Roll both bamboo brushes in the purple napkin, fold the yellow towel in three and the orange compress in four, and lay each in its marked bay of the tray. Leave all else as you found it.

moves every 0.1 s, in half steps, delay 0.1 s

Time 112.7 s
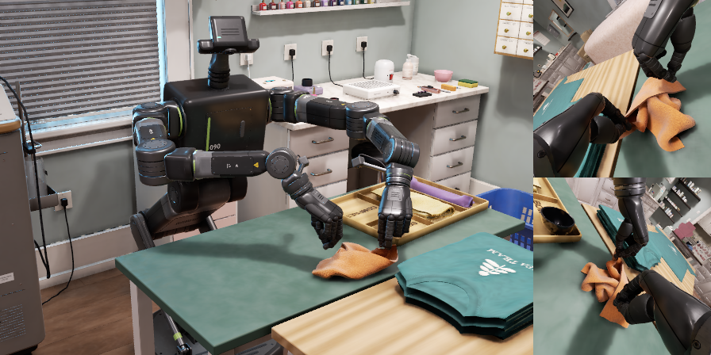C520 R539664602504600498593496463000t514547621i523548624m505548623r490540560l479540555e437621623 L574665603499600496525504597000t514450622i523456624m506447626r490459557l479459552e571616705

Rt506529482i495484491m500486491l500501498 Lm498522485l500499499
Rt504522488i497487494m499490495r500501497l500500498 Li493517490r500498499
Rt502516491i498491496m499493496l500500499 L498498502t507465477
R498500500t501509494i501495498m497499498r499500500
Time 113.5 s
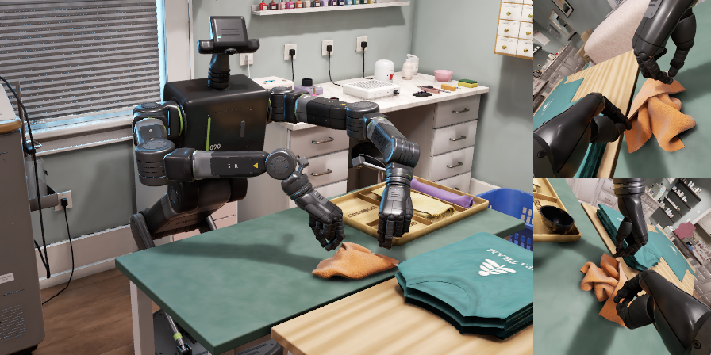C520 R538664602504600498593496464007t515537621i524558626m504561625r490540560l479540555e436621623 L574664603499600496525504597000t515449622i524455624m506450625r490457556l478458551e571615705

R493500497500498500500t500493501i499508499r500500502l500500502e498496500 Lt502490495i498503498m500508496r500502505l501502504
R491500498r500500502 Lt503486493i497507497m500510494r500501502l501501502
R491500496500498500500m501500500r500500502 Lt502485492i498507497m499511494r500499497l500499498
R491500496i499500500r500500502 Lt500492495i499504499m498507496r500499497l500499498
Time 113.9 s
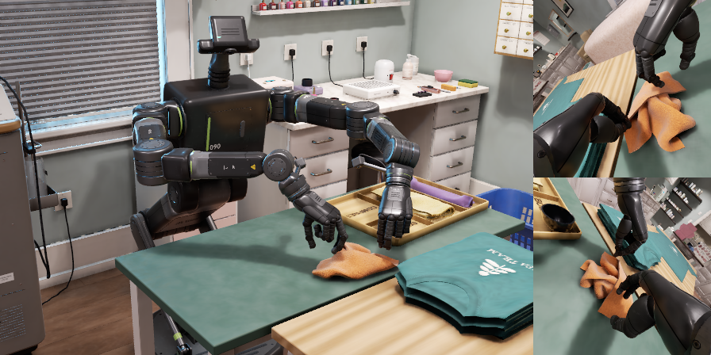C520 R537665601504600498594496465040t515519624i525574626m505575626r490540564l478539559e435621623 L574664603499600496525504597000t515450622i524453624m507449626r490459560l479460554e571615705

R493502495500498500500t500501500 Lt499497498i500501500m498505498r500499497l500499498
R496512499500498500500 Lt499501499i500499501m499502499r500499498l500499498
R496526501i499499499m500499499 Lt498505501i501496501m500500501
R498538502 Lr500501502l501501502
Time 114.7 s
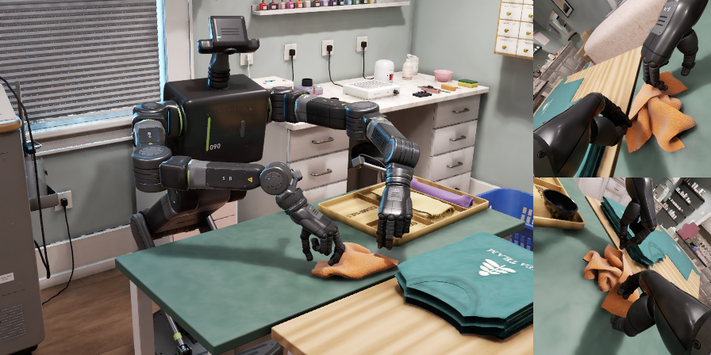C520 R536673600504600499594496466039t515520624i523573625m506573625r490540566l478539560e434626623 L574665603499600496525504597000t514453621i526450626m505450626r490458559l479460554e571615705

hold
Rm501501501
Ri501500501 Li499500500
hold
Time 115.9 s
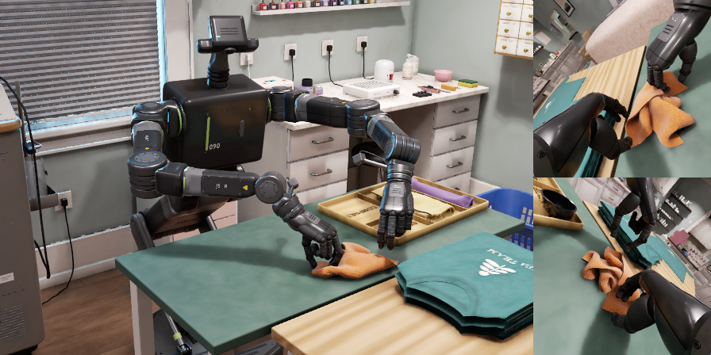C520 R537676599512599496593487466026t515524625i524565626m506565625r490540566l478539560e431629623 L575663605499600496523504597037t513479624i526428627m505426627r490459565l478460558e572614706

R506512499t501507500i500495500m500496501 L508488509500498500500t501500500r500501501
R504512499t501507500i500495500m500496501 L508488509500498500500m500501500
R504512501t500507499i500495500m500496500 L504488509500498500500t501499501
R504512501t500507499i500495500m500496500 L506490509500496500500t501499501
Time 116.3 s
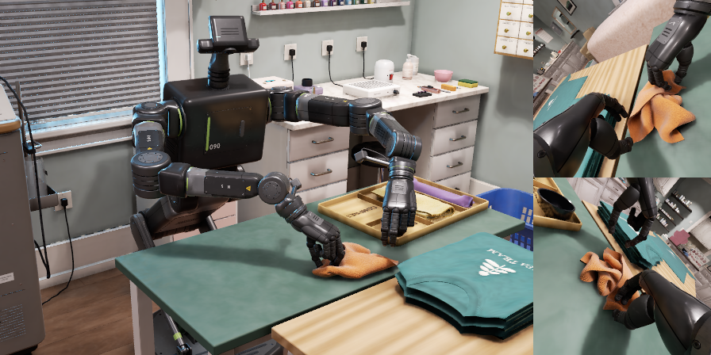C520 R539676598512599496593487466012t515531625i524558625m506558625r490540566l478539560e433629623 L577661606499600496522504598038t514480624i524428626m506427626r490460566l479461559e573613708

R504512501t500506500i500495500m500496501 L506490509m500501499
R502512502t500505500i500495500
R500512502i500495500m500497501
Rt500502499i500495499m500496501
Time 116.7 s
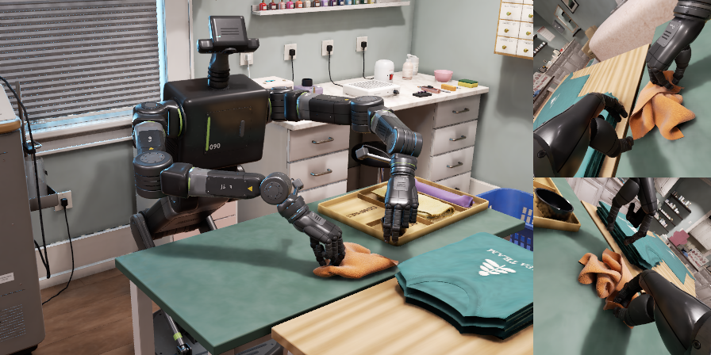C520 R540676598513599495593486466003t515535626i524552626m506554625r490540566l478539560e434629623 L578660608499600496520504598036t515479624i524428626m506428625r490460566l479461559e575612710

R500506502503500504500i500499499m500495500
R500490500504504509500t501520494i498493497m499495497l500500499e518482500
R501474496507506513500t504537485i496486494m499489493r500500497l500500498e529468501
R504456491505508515500t507549473i493480490m498484488l501500497e535462503 Le497494496
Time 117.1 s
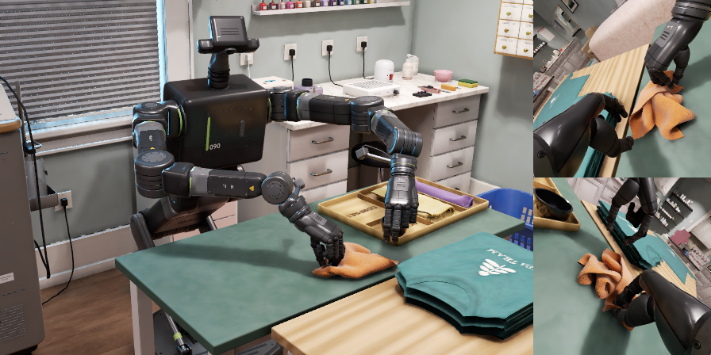C520 R540675598511599496593489466001t515533626i523548625m506549625r490540566l478539559e436629624 L578660608499600496520504598036t515479625i524428626m506428625r490460566l479461559e575612710

R506448489505510513500t507548472i495479488m498483488r500500497
R509448486504516511500t508548472i496478488r500500497l501501498
R512452479503522507500i494480489r500500497l500500498
R515456473501526504500r500500497l500500498
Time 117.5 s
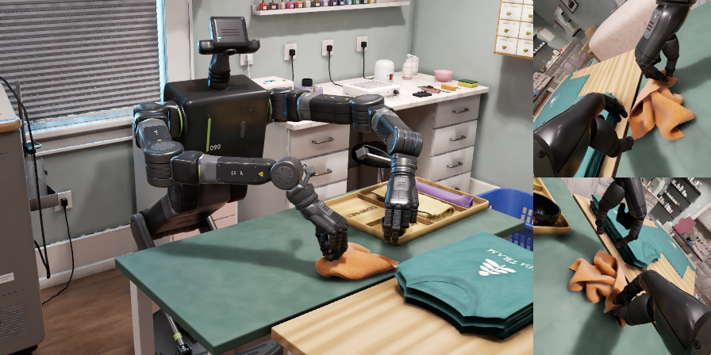C520 R541668596502600499591498459000t514537625i524548625m506549624r490540562l479540556e442622624 L578660608499600496520504598036t515479625i524428626m506428625r490460566l479461559e575611710

R516458466500526500500m499483489r500500497l500500498
R518460466500528500500l500501498
R515464471500524500500r500501498l500501498
R509478484498514500500l500501498
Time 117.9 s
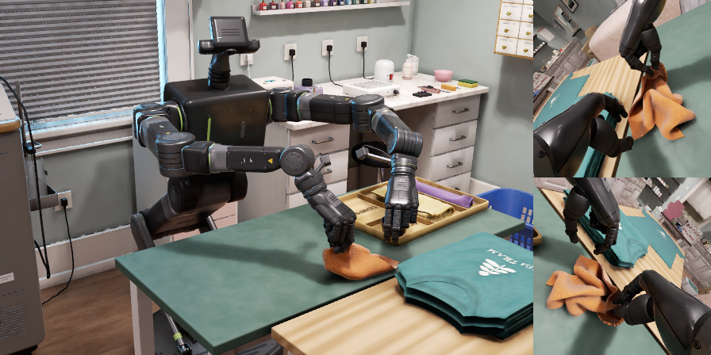C520 R545660589500600501583500444000t514537625i524548625m506550624r491540558l479540553e449617627 L578660608499600496520504598036t515479625i524428626m506428625r490460566l479461559e575611710

Rr499501499
Rr499501499l500501499
hold
Rr500502499
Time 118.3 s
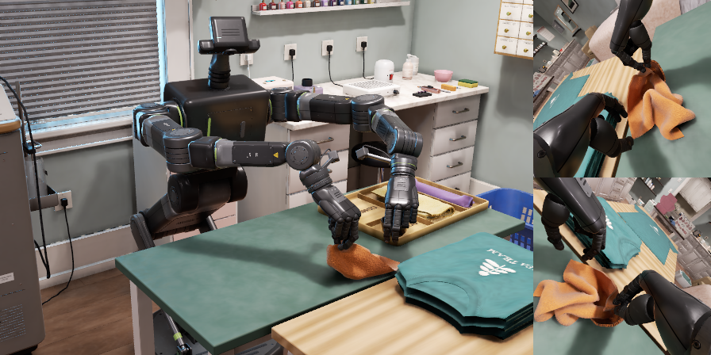C520 R546657587500600500579500439000t514537625i524548625m506550624r490541557l478542551e452615628 L578660608499600496520504598036t515479625i524428626m506428625r490460566l479461559e575611710

hold
L496500501500502500500
L493520493504514499500
L487544484506526499500
R498498500 L487562484506524499500
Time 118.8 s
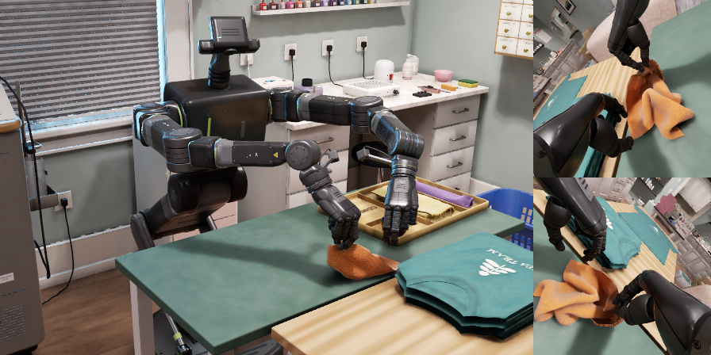C520 R546657587500600500579500439000t514537625i524548625m506550624r490543556l478542551e452615628 L578662607499600497525503597036t515479625i524428626m506428625r490460566l479461559e574612709

L490564492504514499500
L496558501
L497554505
L497536505
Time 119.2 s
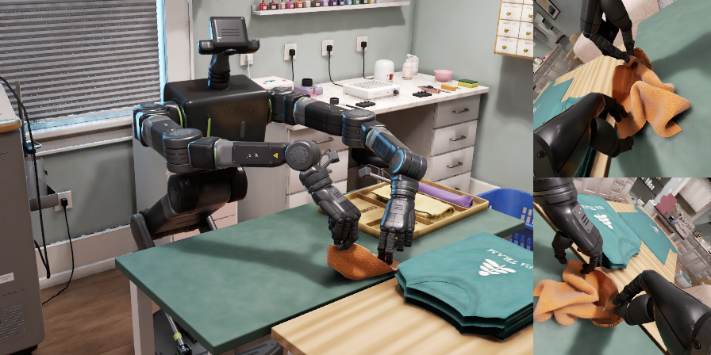C520 R546657587500600500579500439000t514537625i524548625m506550624r490543556l478542551e452615628 L576674605499600500533500594036t515479625i524428626m506428625r490460566l479461559e568620702

L496516503
Li499499500m501499501
hold
Lm501498501
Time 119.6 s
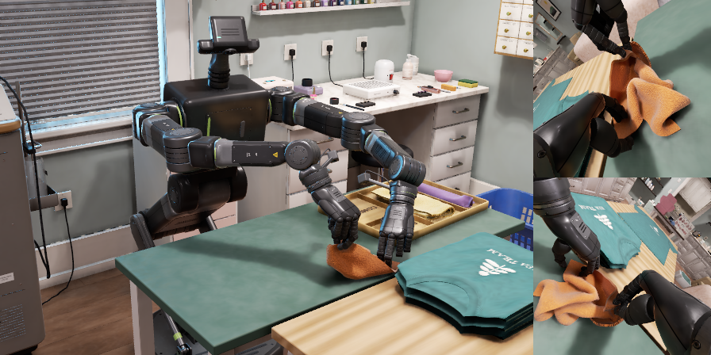C520 R546657587500600500579500439000t514537625i524548625m506550624r490543556l478542551e452615628 L576676605499600499533501594035t515479625i524429625m506429625r490460566l479461559e567623702

hold
Li500498500m500497501
L499508504t500495500i500503500m500502501
L498508502498500500500t500494500i500504500m500504501
L498508498t500494500i500504500
L498508500t500495500i500504500m500504500
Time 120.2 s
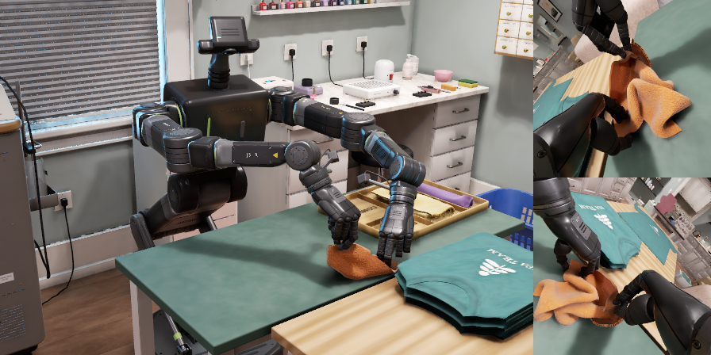C520 R546657587500600500579500439000t514537625i524548625m506550624r490543556l478542551e452615628 L576676604499600497533503594028t515474625i524432625m506432625r490460566l479461559e567623702

L498508498t500495500i500504500m500505500
L498508498t500494499i500504500
L497508496t500494499i500505500m500504500
L495508497t500494499i500504500m500504500
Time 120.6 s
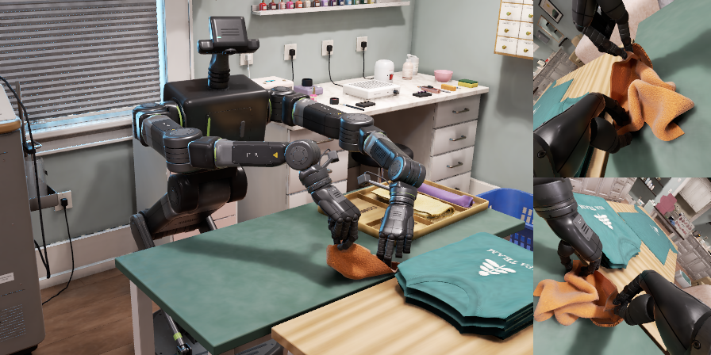C520 R546657587500600500579500439000t514537625i524548625m506550624r490543556l478542551e452615628 L576676603499600497534503594018t515470624i524436625m506437625r490460566l479461559e566623701

L496508499t500496500i500504500m500503501
L498508500i500504500m500503501
L498508500t500497500m500503501
L498508500t500496500i500503500m500503501
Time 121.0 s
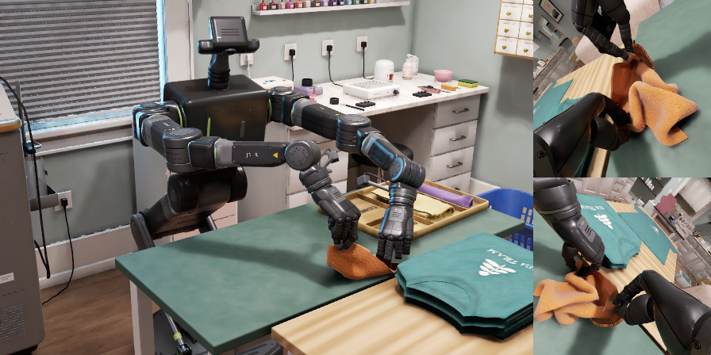C520 R546657587500600500579500439000t514537625i524548625m506550624r490543556l478542551e452615628 L575676602499600497534503594008t515465624i524442625m506443624r490460566l479461559e564624699

L498508502t500495500i500503501m500503501
Lt500494500i500503501m500503501
L499504506t500493499i500504500m500504500
L500488508t500493499i500506499m500500501
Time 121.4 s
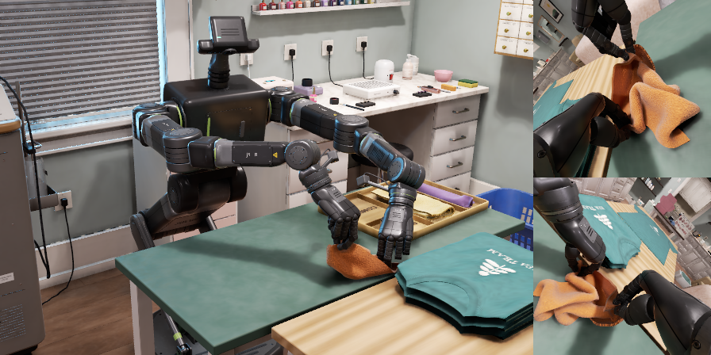C520 R546657587500600500579500439000t514537625i524548625m506550624r490543556l478542551e452615628 L575676601499600497533503594003t515464625i524446626m506446625r490460566l479461559e562624697

L500472512t500497499i500506499
L503456514i500506499
L501446514t501484495i498506498m499507497r500500499
L499446515t503468486i495513494m499515492r500500497l500499498e512468510
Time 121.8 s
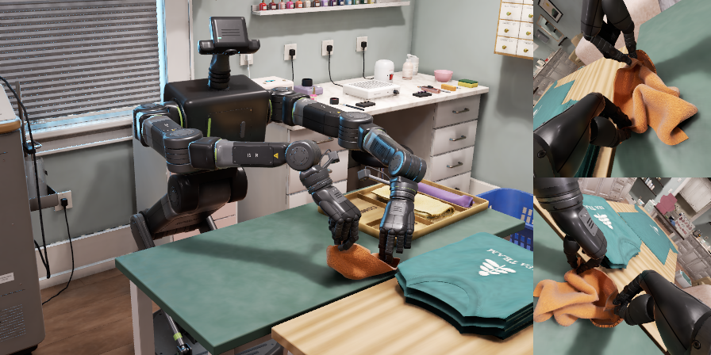C520 R546657587500600500579500439000t514537625i524548625m506549624r490543556l478542551e452615628 L576671602499600498533502594002t515464625i525449626m506446626r490460566l479461559e565621700

L498448513t506455475i493519489m498520487l501500497e508468511
L500450512t507454473i493522488m496521487r500500497l501500497
L500454510r500500497l501500498
L500470508i493521489m497521487r500500497l500500498
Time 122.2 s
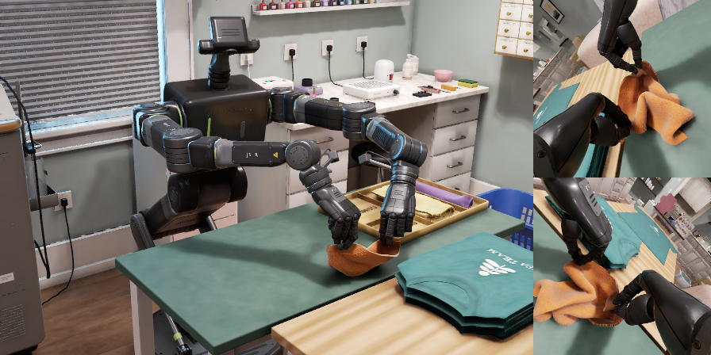C520 R546657587500600500579500439000t514537625i524548625m506549624r490543556l478542551e452615628 L576662604499600498533502594000t514460625i525449625m507447625r490460562l479461556e568615702

Li493521489r500500497l500500498
Lr500499497l500500498
Lr500499497l500499498
Ll500499498
Lr500499498
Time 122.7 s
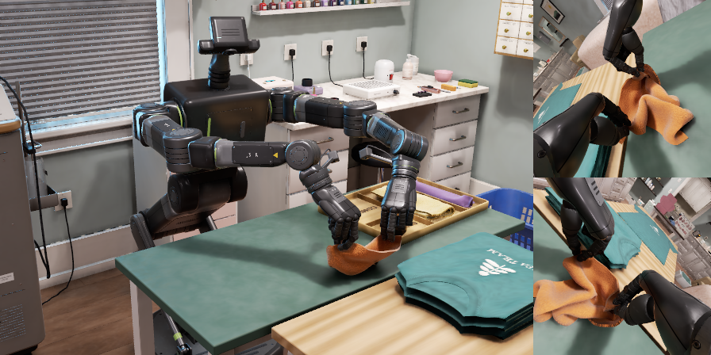C520 R546657587500600500579500439000t514537625i524548625m506549624r490543556l478542551e452615628 L576660604499600498533502594000t514460625i524449625m506447625r490459558l478460553e568614703

R495488505500496500500 L495488507l500499499
R483464509500482500500 L487462517500504500500r500499499l500499499
R474436515500468500500 L481432528500506500500r500499499l500499499
R467420519500458500500e472472493 L474416536500510498500r499498499
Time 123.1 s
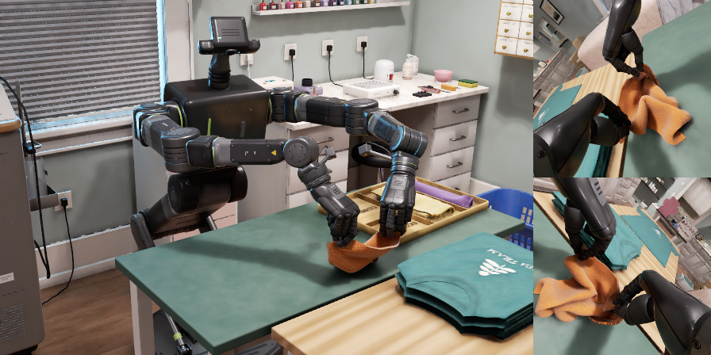C520 R545654588500600500583500445000t514537625i524548625m506549624r490543556l478542551e451614628 L575656606499600498535502594000t514460625i524449625m506447625r490458556l478459551e569612704

R465418519500456500500e476470494 L475414538500510500500
R467420519500458500500 L474418536502510500500
R467426519502458500500 L476424535502508500500
R467426519502456500500 L474422536502508500500e506458519
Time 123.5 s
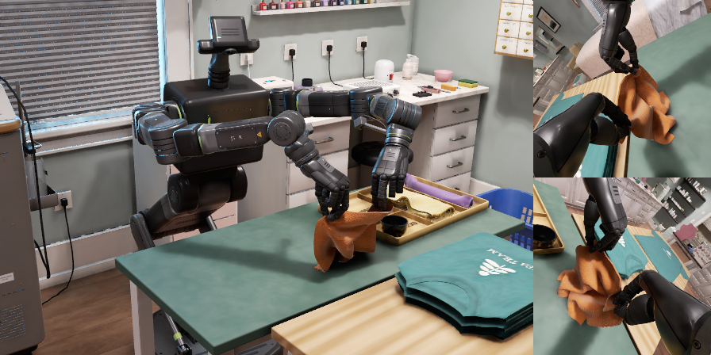C520 R539639591500600499595500470000t515537625i524548625m506549624r490543556l478542551e445609626 L570641612500600498540502591000t514460625i524449625m506447625r490457556l478458551e574604710

R465430519502456500500 L475426538502508500500e504460522
R463432521500456500500 L473426540502510500500e502460520
R461434522500458500500 L471430540502510500500
R461438522500458500500 L472434542500510500500
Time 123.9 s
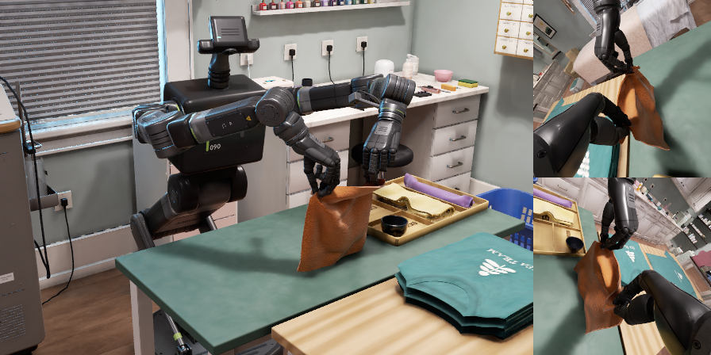C520 R532626594500600500600500498000t515537625i524548625m506549624r490543556l478542551e444605626 L566627619500600499545501589000t514460625i524449625m506447625r490457556l478458551e575597715

R461440522500458500500t507546473 L472438542502508500500
R462444524500456500500 L472440542502508500500
R463448521500460500500 L473446538502508500500
R474468513500476502500m498482489 L485466525
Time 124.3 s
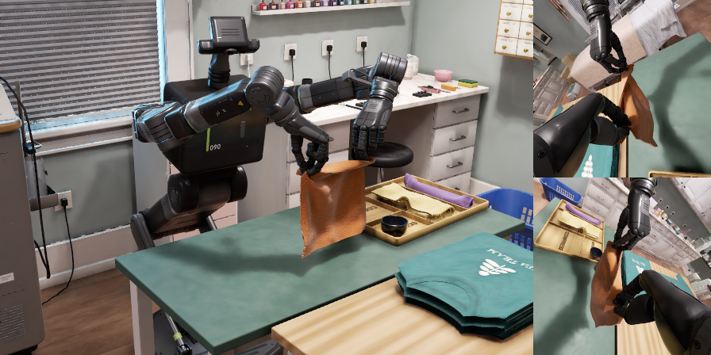C520 R525615598501600500597499526000t515538625i524548625m506549624r490543556l478542551e444600627 L560615626500600500550500586000t514460625i524449626m506447625r490457556l478458551e576591719

L494486511
hold
Rt506546473
R498500502
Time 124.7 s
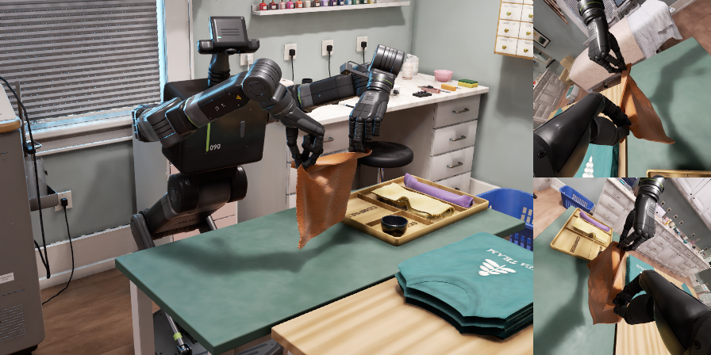C520 R523613599500600500595500533000t515538625i524548625m506549624r490543556l478542551e445598628 L559613628500600500552500586000t514460625i524449626m506447625r490457556l478458551e577589721

hold
Ri492478488
hold
R494502503 L497502505
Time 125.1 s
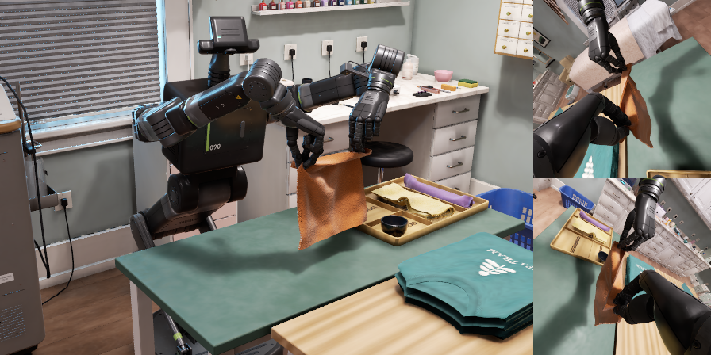C520 R523613599500600500595500532000t515538625i524548625m506550624r490543556l478542551e445598628 L559613628500600500552500586000t514460625i524449626m506447625r490457556l478458551e577589721

R482516522t506547472 L480518524e516504521
R464534546 L462534546e531510545
R449548565e400554469 L449548563e540510557
R441558575e397556473 L443556572e538516560
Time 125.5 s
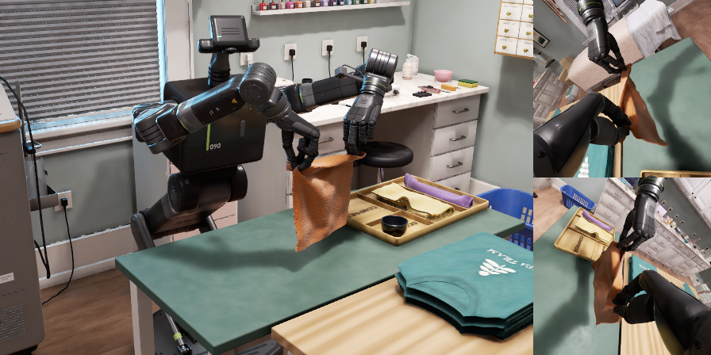C520 R520617604500600500595500532000t516538625i524549625m506550624r490543556l478542551e439601626 L555617633500600500552500586000t514460625i524449626m506447625r490457556l478458551e579589725

R440558577e401548485 L441558575e532514559
R440562579e411548491 L440562577e529516553
R442560577e416544498 L442562577e522516551
R441564575e419542502 L441564575e521516545
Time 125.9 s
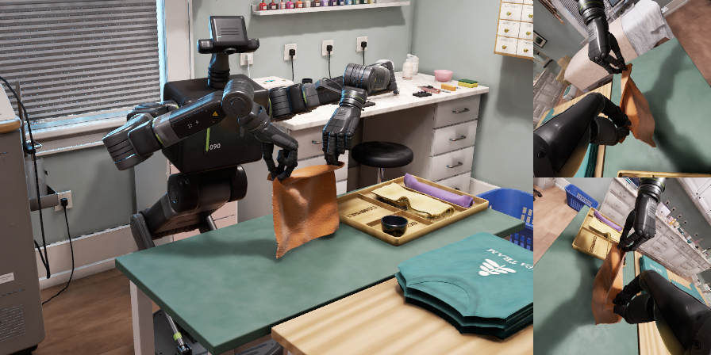C520 R509628618500600499595500532000t516538625i524549625m506550624r490543556l478542551e420611622 L544628647501600500551500586000t514460625i524449626m506447625r490457556l478458551e586592736

R443568572 L443568572e518516539
R443574572 L444572570e517520533
R444574570 L446572570e514518528
R446574570 L448572569e510516522
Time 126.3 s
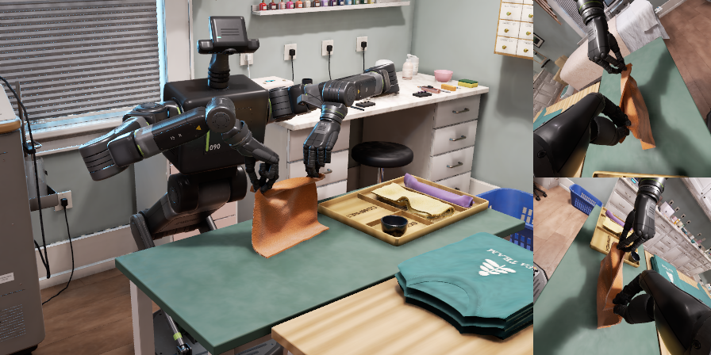C520 R498641631500600499595500532000t516538625i524549625m506550624r490543556l478542551e405618622 L533641660501600500551500586000t514460625i524449626m506447625r490457556l478458551e589595744

R447574572 L446574570e509514517
R446576570 L448574569
R459556553 L461554552
L479526529
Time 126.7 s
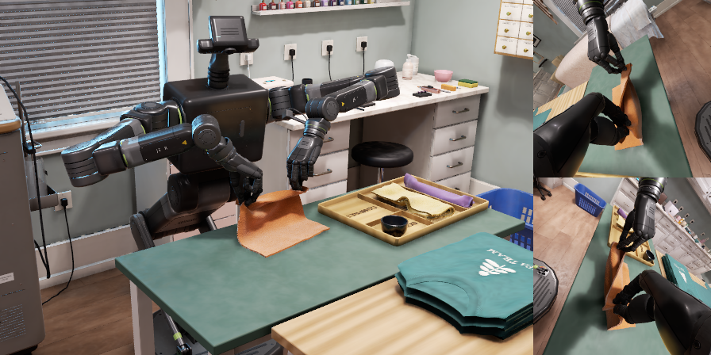C520 R488655643500600500595500532000t516538625i524549625m506550624r490543556l478542551e393624626 L523655672501600500552500586000t514460625i524449626m506447625r490457556l478458551e591598748

R496504509
hold
hold
hold
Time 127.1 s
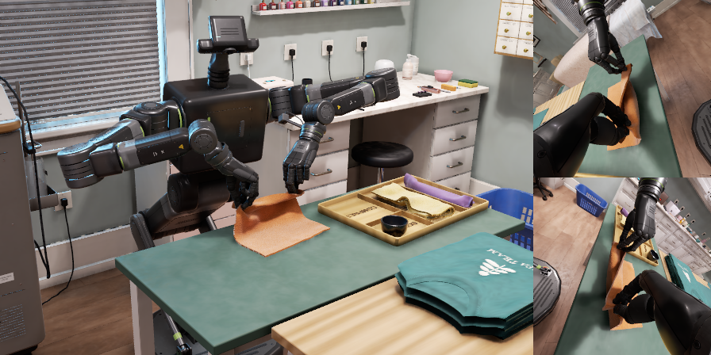C520 R487657645500600500595500532000t516538625i524549625m506550624r490543556l478542551e390625627 L522657674500600500551500586000t514460625i524449626m506447625r490457556l478458551e591599748

hold
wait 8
R515498475500490500500 L508500486500490500500
R532502447500480500500 L515502471500482500500
R546516434500482500500 L528516456500482500500
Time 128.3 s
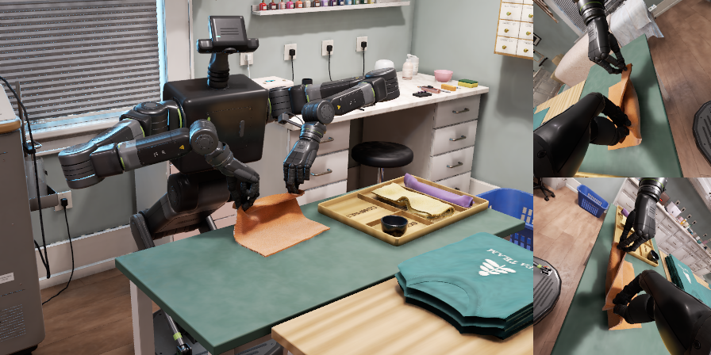C520 R488657643500600500594500535000t516538625i524549625m506550624r490543556l478542551e390625627 L522657672500600500549500587000t514460625i524449626m506447625r490457556l478458551e591599748

R548530442 L539530452
R542538453 L542540455e501522485
R535540463 L538540464e502518489
R530542468 L531540470
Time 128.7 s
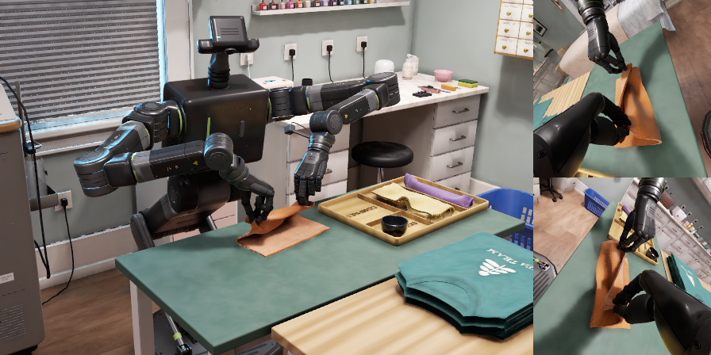C520 R497663632499600500591500541000t516538625i524549625m506550624r490543556l478542551e400629624 L529663663500600500543500590000t514460625i524449625m506447625r490457556l478458551e591602744

R527542472 L528540474
R517526482 L517526482
hold
L500500502
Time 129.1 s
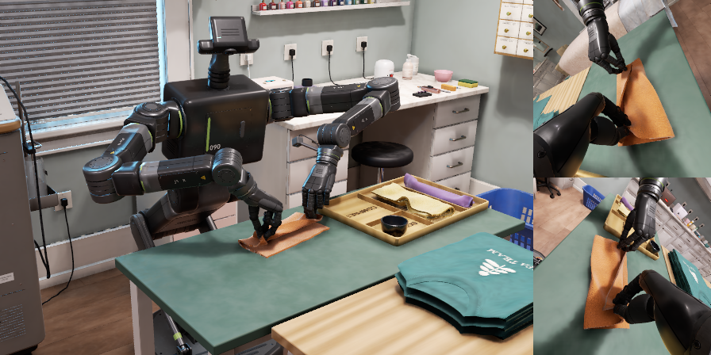C520 R502670627499600500591500541000t516538625i524549625m506550624r490543556l478542551e405633623 L534670659500600500544500590000t514460625i524449625m506447625r490457556l478458551e591605742

hold
hold
hold
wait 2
R483478520 L490480510
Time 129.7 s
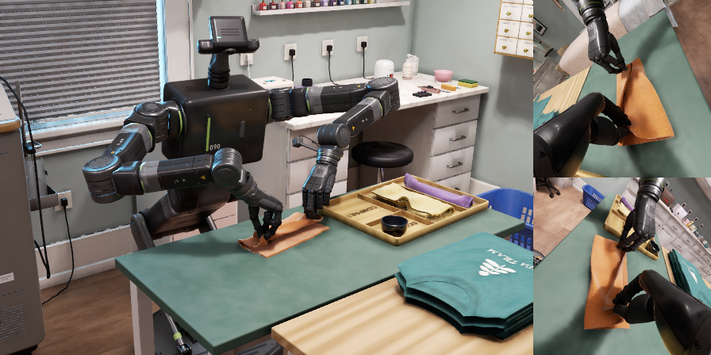C520 R502670627500600500591500541000t516538625i524549625m506550624r490543556l478542551e405633623 L534670659500600500544500590000t514460625i524449625m506447625r490457556l478458551e591606742

R466460537e468478504 L480462520
R455446550e456470506 L473450528
R457450549 L474454525
R473476530 L491480508
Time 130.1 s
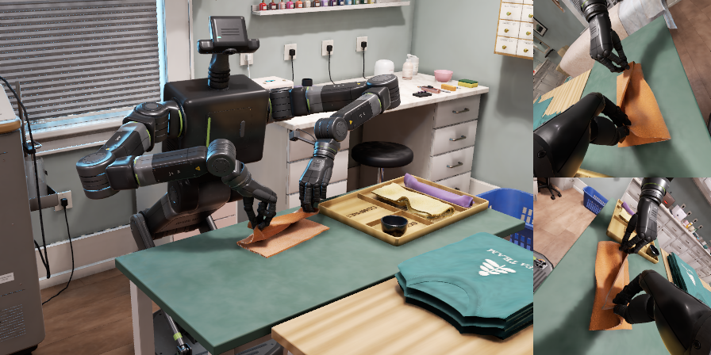C520 R497664633500600500591500541000t516538625i524549625m506550624r490543556l478542551e400629624 L531665662500600500543500590000t514460625i524449625m506447625r490457556l478458551e591603743

R495504507 L510506490
R512532489 L524532477
R519542482 L526542475
R519544482 L522544477
